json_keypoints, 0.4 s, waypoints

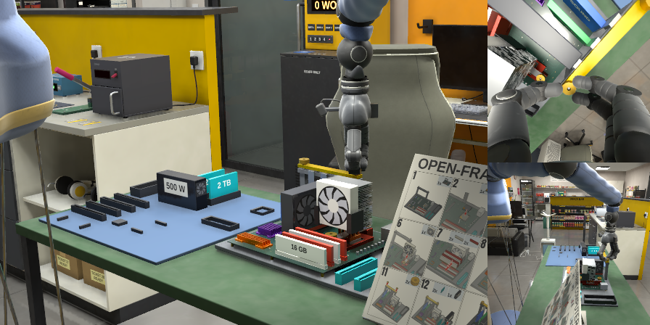R 656 -611 150, 0 0 -100, 99 15 0, 15, tips 0 -21 158, 15 15 160, -15 16 160. Base. Camera -961 -948 577, 91 34 -24, 34 -94 -4
{"arm": {"points": [656.8, -610.9, 270.2, 639.2, -613.6, 150.2, 673.5, -608.3, 150.1], "thumb": [0.0, -21.3, 158.1], "index": [15.2, 15.3, 160.2], "middle": [-15.2, 16.5, 159.9]}, "base": [0.0, 0.0, 0.000]}

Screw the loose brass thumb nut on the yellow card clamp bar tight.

{"arm": {"points": [657.5, -610.0, 269.4, 634.5, -622.1, 149.5, 679.2, -598.1, 149.3], "thumb": [0.0, -28.9, 158.1], "index": [15.2, 24.2, 160.3], "middle": [-15.2, 23.8, 160.0]}, "base": [0.0, -0.1, 0.000]}
